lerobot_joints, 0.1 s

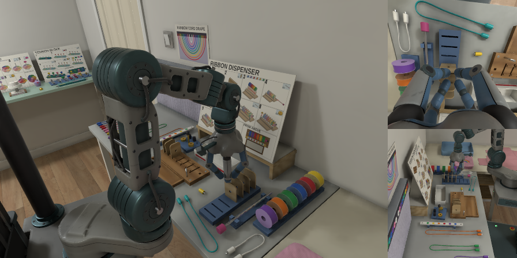R joints 35 -56 -1 123 0 57 -41, 471 6 109, 1 1 -100, 47 88 1, 20, tips 0 -19 157, 19 0 158, 0 20 157, -19 0 157. Torso joints 497. Base. Camera 157 -544 605, 33 82 -46, 91 -41 -9
{"j1.pos": 35.4, "j2.pos": -55.7, "j3.pos": -1.3, "j4.pos": 123.3, "j5.pos": -0.3, "j6.pos": 57.5, "j7.pos": -41.4, "grip.pos": 12, "thumb_x.pos": 0.0, "thumb_y.pos": -19.0, "thumb_z.pos": 157.1, "index_x.pos": 19.2, "index_y.pos": 0.0, "index_z.pos": 157.6, "middle_x.pos": 0.0, "middle_y.pos": 20.0, "middle_z.pos": 157.1, "ring_x.pos": -19.1, "ring_y.pos": 0.0, "ring_z.pos": 157.3, "t1.pos": 496.5, "forward.pos": 0.0, "left.pos": 0.0, "turn_left.pos": 0.0}

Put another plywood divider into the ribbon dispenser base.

{"j1.pos": 36.2, "j2.pos": -54.6, "j3.pos": -1.2, "j4.pos": 123.2, "j5.pos": 0.3, "j6.pos": 57.6, "j7.pos": -40.2, "grip.pos": 12, "thumb_x.pos": 0.0, "thumb_y.pos": -19.1, "thumb_z.pos": 157.1, "index_x.pos": 19.2, "index_y.pos": 0.0, "index_z.pos": 156.7, "middle_x.pos": 0.0, "middle_y.pos": 20.1, "middle_z.pos": 157.1, "ring_x.pos": -19.2, "ring_y.pos": 0.0, "ring_z.pos": 157.2, "t1.pos": 496.5, "forward.pos": 0.1, "left.pos": 0.0, "turn_left.pos": 0.0}
